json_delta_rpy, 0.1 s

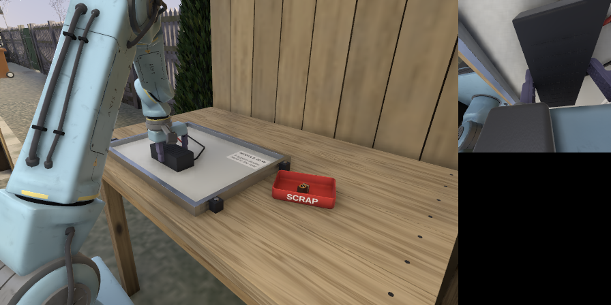R 420 291 26, 1 0 -100, 100 0 1, 72. Camera 66 -336 344, 64 65 -40, 71 -70 0

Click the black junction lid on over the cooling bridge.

{"arm": {"position": {"x": -3.1, "y": -1.5, "z": 12.8}}}
